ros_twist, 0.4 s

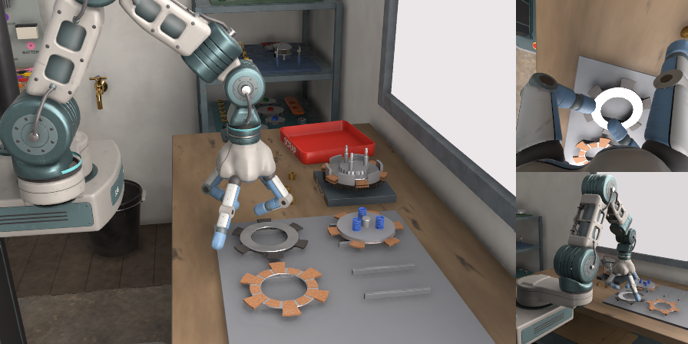R 430 -153 55, 0 0 -100, 88 -48 0, 30, tips 0 -25 127, 124 0 138, 0 25 127, -124 0 138. Base. Camera 355 -1121 582, 9 91 -41, 99 -11 -2

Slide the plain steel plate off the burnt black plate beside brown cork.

twist: {linear: {x: 0.000, y: 0.000, z: -0.069}, angular: {x: 0.00, y: 0.00, z: 0.00}}
gripper: {position: 0.031}
thumb: {thumb_x: 0.000, thumb_y: 0.000, thumb_z: 0.000}
index: {index_x: 0.000, index_y: 0.000, index_z: 0.000}
middle: {middle_x: 0.000, middle_y: 0.000, middle_z: 0.000}
ring: {ring_x: 0.000, ring_y: 0.000, ring_z: 0.000}
cmd_vel: {linear: {x: 0.000, y: 0.000}, angular: {z: 0.000}}
